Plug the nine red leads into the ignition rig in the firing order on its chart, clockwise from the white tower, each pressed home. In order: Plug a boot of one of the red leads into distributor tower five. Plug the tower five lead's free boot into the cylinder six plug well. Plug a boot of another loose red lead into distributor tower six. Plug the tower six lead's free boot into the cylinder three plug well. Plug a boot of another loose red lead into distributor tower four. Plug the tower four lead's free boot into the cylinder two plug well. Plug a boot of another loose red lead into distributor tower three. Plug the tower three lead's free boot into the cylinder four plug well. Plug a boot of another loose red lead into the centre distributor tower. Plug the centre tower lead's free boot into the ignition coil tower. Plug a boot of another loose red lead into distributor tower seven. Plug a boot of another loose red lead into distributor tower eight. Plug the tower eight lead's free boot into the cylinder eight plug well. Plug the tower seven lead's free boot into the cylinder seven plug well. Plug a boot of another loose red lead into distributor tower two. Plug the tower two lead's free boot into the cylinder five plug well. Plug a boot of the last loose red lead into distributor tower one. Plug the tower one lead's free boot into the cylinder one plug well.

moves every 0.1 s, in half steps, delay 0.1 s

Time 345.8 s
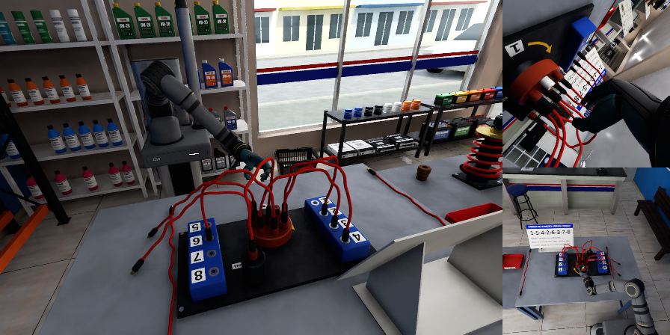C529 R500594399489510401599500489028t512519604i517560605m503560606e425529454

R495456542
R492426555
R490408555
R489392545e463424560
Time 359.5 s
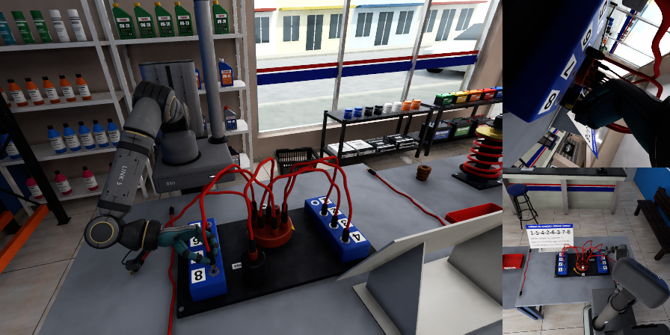C529 R472608341578541452552500585009t513528604i517550605m504550605e440535398

hold
hold
hold
hold
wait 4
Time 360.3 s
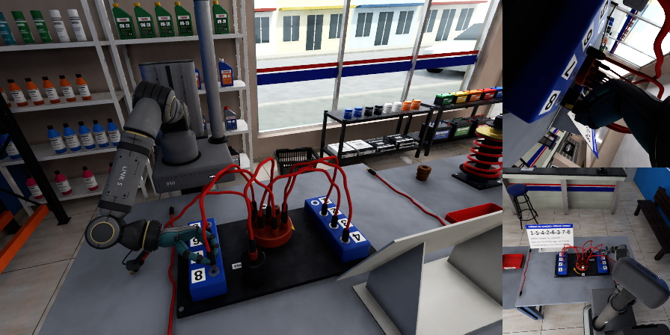C529 R472608341578541452552500585009t513528604i517550605m504550605e440536398

R498504500509502507500
R498508498515502514500
R498514498515502514500
R498518500511502509500
R498514500
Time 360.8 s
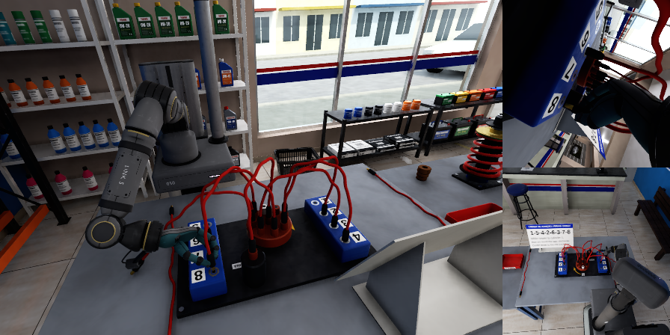C529 R472610341574549455553498585009t513528604i517550605m504550605e441536398

hold
hold
hold
R500504500
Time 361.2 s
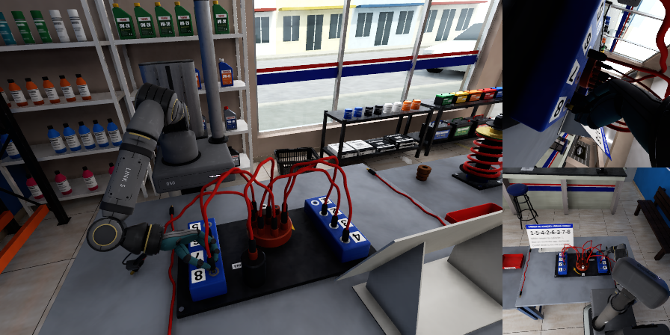C529 R472612341573552455554497584009t513528604i517550605m504550605e441537397

R500508500502500498500t504525490i499483493m500490495
R498510498509500493500t504526489i499483492m500489495
R498512496517500490500
R499514494524500486500t504526488i502482492
